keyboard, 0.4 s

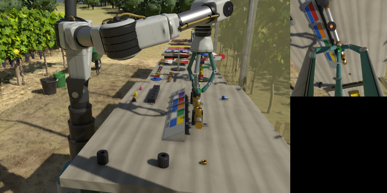R 207 255 854, 0 100 0, 55 0 -84, 17, tips 0 -14 199, 13 8 199, -13 8 199. Base. Camera 387, 0 31 95, 100 0 0

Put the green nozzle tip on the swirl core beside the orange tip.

> f10 x15
